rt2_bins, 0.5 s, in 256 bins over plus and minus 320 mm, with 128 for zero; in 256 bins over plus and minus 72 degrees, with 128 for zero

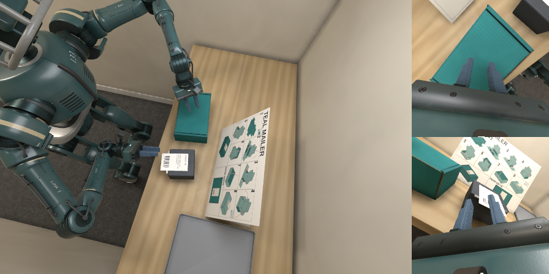R 399 -120 867, 99 15 -2, 12 -72 69, 30. L 519 95 930, 26 -21 -94, -83 -55 -10, 28. Base. Camera 622 -357 1655, -3 40 -92, 98 17 4

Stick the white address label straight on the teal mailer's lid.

0 121 119 126 70 131 124 185 143 125 134 109 126 154 189 128 128 128
